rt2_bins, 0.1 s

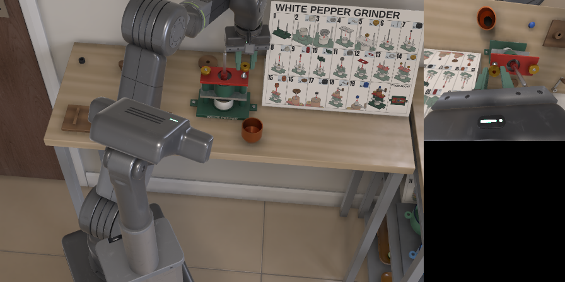R 370 -467 178, 0 0 -100, 33 94 0, 26. Base. Camera -630 86 1372, 54 -25 -80, -41 -91 1

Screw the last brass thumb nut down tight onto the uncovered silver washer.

0 128 128 126 128 128 128 255 128 128 128
